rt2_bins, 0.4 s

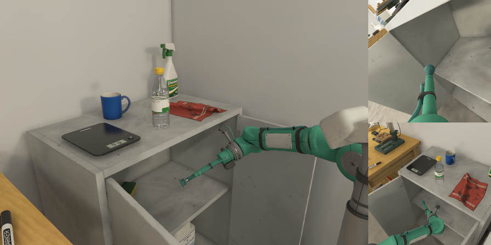R 374 455 263, -27 88 -39, 91 11 -39, 40. Camera -422 500 790, 93 -7 -35, -7 -100 0

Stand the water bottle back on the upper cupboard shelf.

0 121 130 202 143 161 117 0
